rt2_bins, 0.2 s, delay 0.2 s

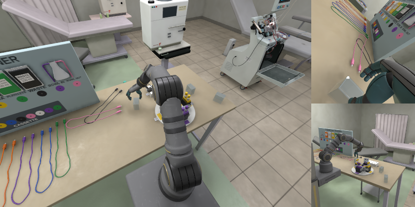R 559 -16 90, 0 0 -100, 40 91 0, 49, tips 12 9 104, 18 70 105, 3 70 105. Base. Camera 9 122 673, 58 -30 -76, -46 -89 0

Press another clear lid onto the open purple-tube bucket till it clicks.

0 128 128 120 128 128 128 122 128 133 128 128 124 128 128 124 128 128 128 128
